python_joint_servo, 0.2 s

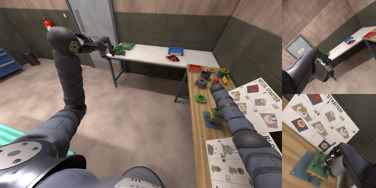R joints 56 21 -37 45 -2 -99 94, 645 -433 983, -7 -12 -99, -1 -99 12, 26, tips 15 18 124, 15 73 126, 6 45 62, -10 43 56, -22 42 51. L joints 48 32 2 128 32 -104 18, 539 299 1345, 50 -1 -87, -87 0 -50, 17, tips 15 -27 123, 23 -54 125, 5 -66 125, -10 -41 61, -22 -40 55. Torso joints 843. Base. Camera 127 21 1555, 66 19 -72, 27 -96 0
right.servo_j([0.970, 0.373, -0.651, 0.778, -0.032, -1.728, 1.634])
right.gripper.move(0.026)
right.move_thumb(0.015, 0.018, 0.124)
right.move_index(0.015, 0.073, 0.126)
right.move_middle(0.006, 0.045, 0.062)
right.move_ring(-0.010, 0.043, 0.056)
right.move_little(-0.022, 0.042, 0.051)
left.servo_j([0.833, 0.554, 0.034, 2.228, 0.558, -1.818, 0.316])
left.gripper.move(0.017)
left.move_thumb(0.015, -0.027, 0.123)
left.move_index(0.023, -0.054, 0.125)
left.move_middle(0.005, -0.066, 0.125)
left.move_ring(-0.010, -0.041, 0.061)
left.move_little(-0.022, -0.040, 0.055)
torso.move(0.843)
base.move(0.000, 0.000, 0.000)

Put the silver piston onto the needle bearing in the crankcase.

right.servo_j([0.970, 0.373, -0.651, 0.779, -0.031, -1.729, 1.634])
right.gripper.move(0.029)
right.move_thumb(0.015, 0.015, 0.124)
right.move_index(0.015, 0.075, 0.126)
right.move_little(-0.022, 0.041, 0.051)
left.gripper.move(0.018)
left.move_thumb(0.016, -0.028, 0.123)
left.move_ring(-0.010, -0.041, 0.060)
left.move_little(-0.021, -0.040, 0.056)
